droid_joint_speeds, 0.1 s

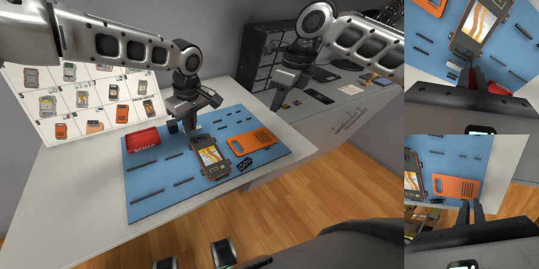R joints 81 67 -67 108 91 -105 9, 407 -328 140, 0 0 -100, 50 -86 0, 11. L joints 111 -5 -118 75 120 -69 97, 442 -68 80, 0 0 -100, -47 88 0, 12. Torso joints 383. Base. Head -15 47. Camera 116 -20 406, 65 -17 -74, -26 -97 0

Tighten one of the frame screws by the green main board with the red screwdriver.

[0.00, 0.00, 0.00, 0.00, 0.00, 0.00, 0.00, 0.90, -0.15, 0.07, 0.22, 0.00, -0.24, -0.17, -2.05, 1.00, -0.003, 0.000, 0.000, 0.00, 0.00, 0.00]
